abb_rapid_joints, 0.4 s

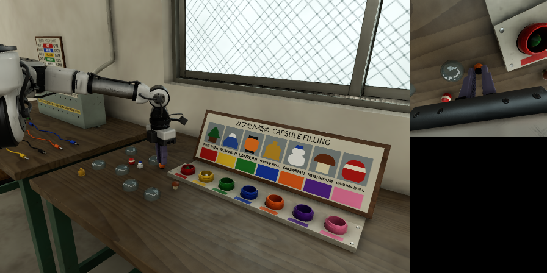R joints -65 95 100 106 -91 -78 -31, 716 109 32, 1 0 -100, -17 -99 -1, 13. Torso joints 641. Base. Camera 137 -526 416, 75 58 -33, 62 -79 2
MoveAbsJ [-65.1,94.6,100.3,106.4,-90.8,-78.3,-31.3], vmax, fine, tool0;
g_MoveTo 12.8;
Set_torso [641.4];
Set_base [0.0,0.0,0.0];

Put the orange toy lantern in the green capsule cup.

MoveAbsJ [-63.9,97.9,97.5,107.3,-94.7,-80.2,-34.0], vmax, fine, tool0;
g_MoveTo 10.0;
Set_base [-0.2,0.2,0.0];
